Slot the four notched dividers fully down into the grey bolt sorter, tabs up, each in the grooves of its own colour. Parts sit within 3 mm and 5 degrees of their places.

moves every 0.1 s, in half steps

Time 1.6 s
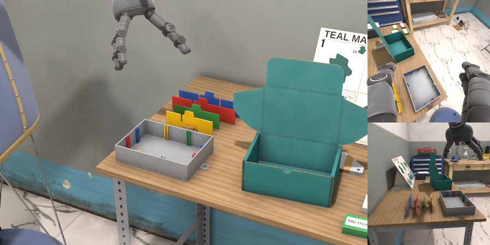C531 R475659597537567436416494445152t500408677i515590678m485590678e381543583

R498498502t500501500i500499500m500499500
R499498506t500509500i500491500m500491500
R502500512t500512500i500488500m500488500
R510500520502502498500t500511499i500489499m500489499
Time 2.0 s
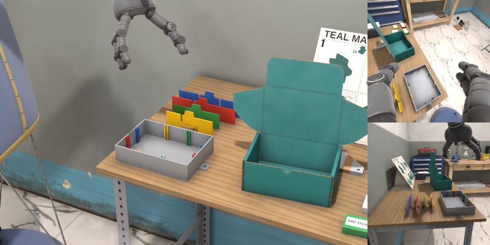C531 R476659599537567436416495446139t500418677i515580679m485580679e381543584

R516502530504504497500t500508499i500490499m500490499
R520504541509510494500t500507500i500489500m500489500
R526506550516516489500t500506500i500488500m500488500
R528506552521524484500t500506500i500488500m500488500e531516514
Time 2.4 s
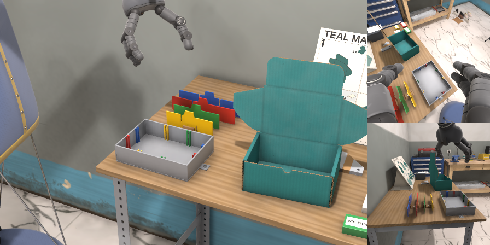C531 R481661608535571439411505454117t500427677i515566678m485566678e387546587

R525508548527530481500t500507500i500488500m500488500e513508524
R523506545529532480500t500508500i500488500m500488500e505504517
R520504541529532480500t500508500i500488500m500488500e520510496
R521506535529534482500t500509500i500488500m500488500
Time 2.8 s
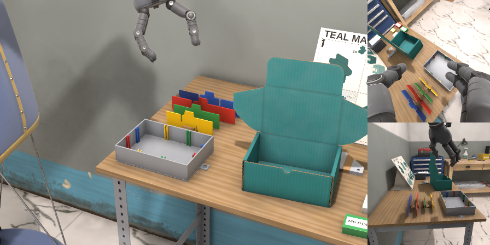C531 R487663617532578446405526481093t500436677i515552678m485552678e390548591

R520506533529534482500t500509500i500488500m500488500
R519506533528536485500t500510500i500488500m500488500
R517506533528536485500t500510500i500488500m500488500
R517508533526538487500t500510500i500488500m500488500
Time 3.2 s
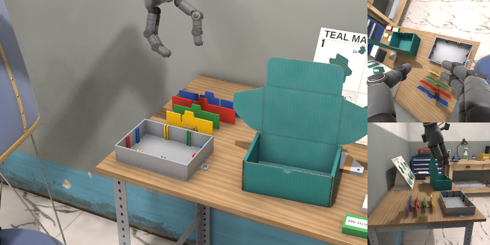C531 R491665625528585455409538515067t500448677i515538678m485538678e398552585

R518508531526538487500t500512500i500488500m500488500e530518486
R519508533526538487500t500512500i500488500m500488500e513508502
R517508533526540489500t500512500i500488500m500488500e518510497
R517510533525540491500t500512500i500488500m500488500
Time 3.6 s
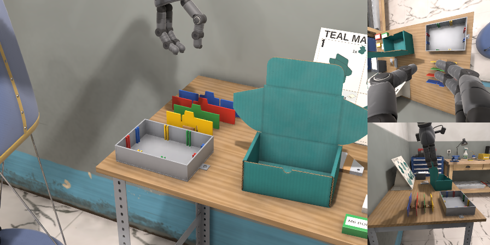C531 R495668632523590464422540549039t500462677i515524678m485524678e402555584

R518512531525540491500t500512500i500495500m500495500
R520512531523540494500t500513500i500495500m500495500
R518512531523542494500t500513500
R517514533523542494500t500503499i500496499m500496499e532524486
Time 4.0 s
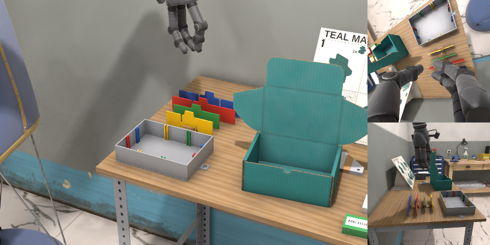C531 R499671639518595474445532577018t500478677i515518678m485518678e412561579

R516514532522542496500t500511495i500489496m500489496e518514497
R514514532522542496500t500503499i500498499m500498499e527522491
R516518530522544498500t500511497i500494498m500494498e543536478
R517520527520544500500t500514495i500492497m500492497
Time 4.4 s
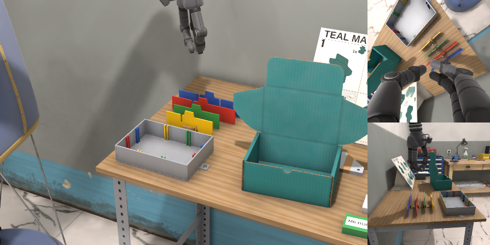C531 R503675646513598484475519595003t500486674i515511676m485511676e417566577

R517520527520544500500t500497501i500503501m500503501
R516520530518544501500t500493504i500507503m500507503
R513522528519544503500
R514526530519544504500
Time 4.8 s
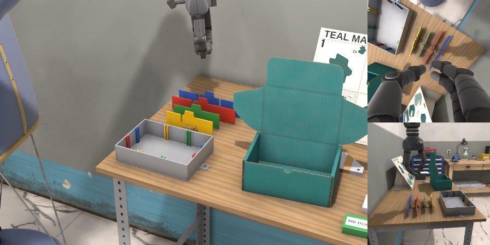C531 R507680652508600495509505599011t500482676i515516678m485516678e427576571

R517534527517544505500
R518544529515542505500i500501500m500501500e548556483
R516554532513540506500e548560485
R511556528511530506500e544560487
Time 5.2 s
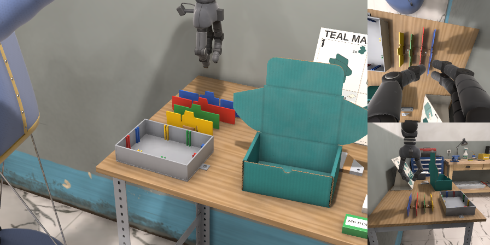C531 R511691658503600503539495592013t500481677i515517678m485517678e438587568

R510556519507518503500e535550489
R504546509504508501500e525538491
R499532506502502500500
R498522502
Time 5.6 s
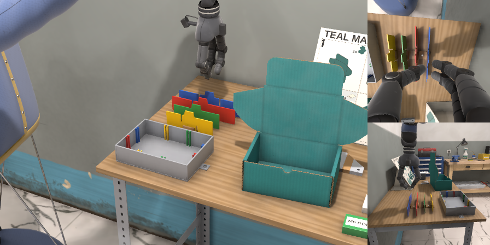C531 R512700660502600506545494589013t500481677i515517678m485517678e443595567

R498514502
R498508502
R498504500
hold
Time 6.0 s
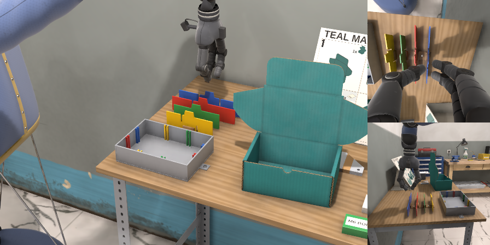C531 R512702660503600506544493589013t500481677i515517678m485517678e444597566

hold
R498498502
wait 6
R496498503
R496496503
hold
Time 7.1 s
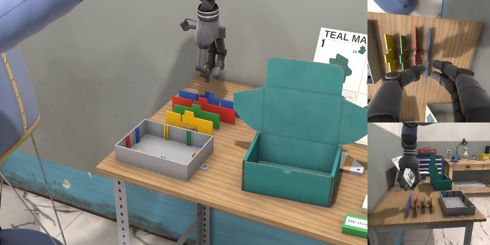C531 R512702660503600506544493589013t500481677i515517678m485517678e444597566

hold
R498500502
R499510504
R497522505
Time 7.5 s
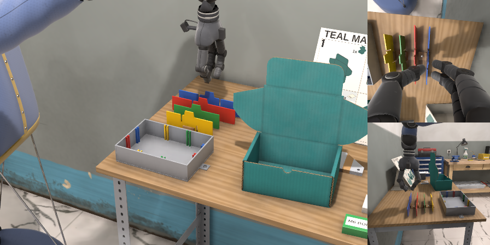C531 R512704661503600506544493589013t500481677i515517678m485517678e444598566

R497542507
R497554507
R497554505e519530503
R496542503
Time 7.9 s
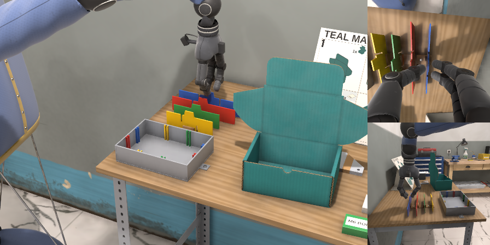C531 R511715662503600506544494589013t500481677i515517678m485517678e448603566

R496526503
R496516501
R498506500
hold
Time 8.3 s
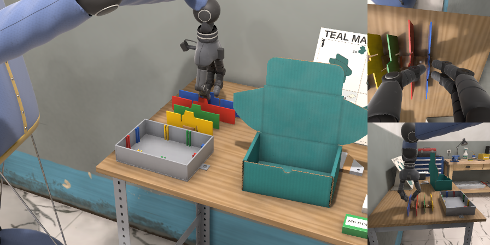C531 R511719662503600506544493589013t500481677i515517678m485517678e449606565

hold
Rt500504500i500496500m500496500
Rt500505500i500495500m500495500
Rt500505500i500495500m500495500
Rt500505500i500495500m500495500
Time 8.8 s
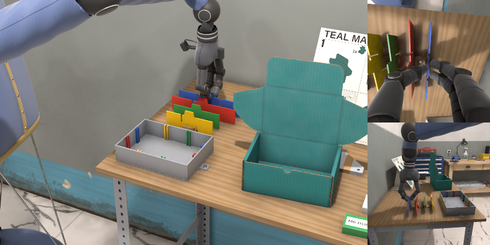C531 R511719662503600506544493589003t500486677i515512678m485512678e449606565

Rt500505500i500495500m500495500
Rt500503500i500498500m500498500
Rt500507497i500495498m500495498
Rt500513493i500490495m500490495
R498496502t500519490i500486493m500486493
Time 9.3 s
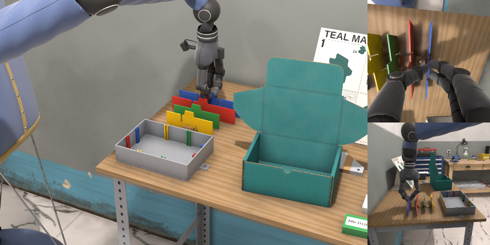C531 R511719662503600506544493589000t500489677i515510678m485510678e449606565

R498484502
R498466502t500518491i500485494m500486494
R498436500
R497414496e472454505
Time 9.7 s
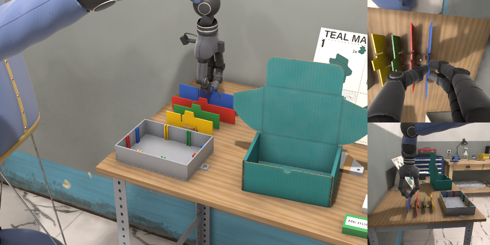C531 R511711662503600506544493589000t500490676i515509678m485509678e447602565

R485416472
R469434443
R458464416
R451488403e467488402
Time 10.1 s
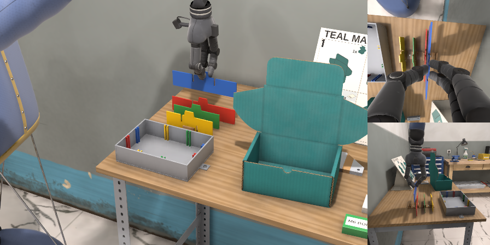C531 R505697650504600506544493589000t500490676i515509678m485509678e439593554

R446498396e462490397
R446500398e460496398
R446500400e459500402
R446500400e455502405
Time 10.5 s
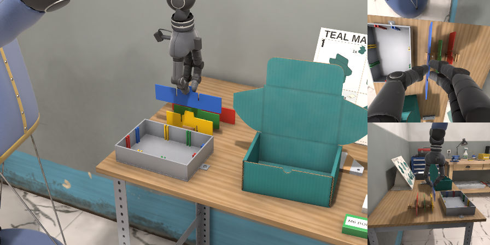C531 R494697627504600506544493589000t500490676i515509678m485509678e429591530

R449498402e452502407
R452502407e451506416
R463514432e468512439
R478528459
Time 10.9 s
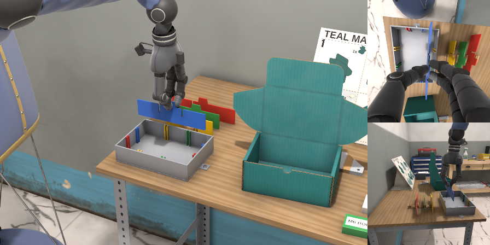C531 R484699607504600506544492589000t500490676i515509678m485509678e419592512

R491528483
R497520496
R498510502
R497506505
